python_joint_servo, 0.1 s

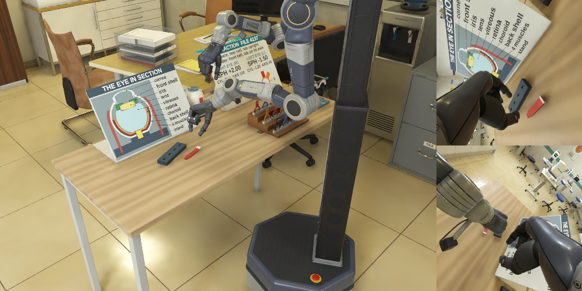R joints 40 35 -73 103 48 -75 -19, 423 -21 262, 0 0 -100, 43 90 0, 14, tips 15 26 125, 15 67 125, 6 44 74, -10 41 66, -21 39 60. L joints 0 -2 -30 83 -44 -49 17, 459 118 93, 22 49 -84, -93 37 -3, 18, tips 15 -23 125, 16 -70 125, 6 -43 74, -10 -40 66, -21 -39 59. Torso joints 780. Base. Camera -5 1457 891, 23 -82 -52, -97 -25 -2
right.servo_j([0.689, 0.607, -1.280, 1.801, 0.835, -1.311, -0.336])
right.gripper.move(0.014)
right.move_thumb(0.015, 0.026, 0.125)
right.move_index(0.015, 0.067, 0.125)
right.move_middle(0.006, 0.044, 0.074)
right.move_ring(-0.010, 0.041, 0.066)
right.move_little(-0.021, 0.039, 0.060)
left.servo_j([0.008, -0.040, -0.526, 1.447, -0.761, -0.860, 0.293])
left.gripper.move(0.018)
left.move_thumb(0.015, -0.023, 0.125)
left.move_index(0.016, -0.070, 0.125)
left.move_middle(0.006, -0.043, 0.074)
left.move_ring(-0.010, -0.040, 0.066)
left.move_little(-0.021, -0.039, 0.059)
torso.move(0.780)
base.move(0.000, 0.000, 0.000)

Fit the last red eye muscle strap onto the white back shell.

right.gripper.move(0.015)
right.move_thumb(0.015, 0.027, 0.125)
right.move_index(0.015, 0.068, 0.126)
right.move_little(-0.021, 0.040, 0.060)
left.servo_j([-0.060, 0.034, -0.594, 1.258, -0.896, -0.927, 0.527])
left.gripper.move(0.019)
left.move_thumb(0.015, -0.023, 0.124)
left.move_ring(-0.010, -0.040, 0.065)
left.move_little(-0.022, -0.039, 0.059)
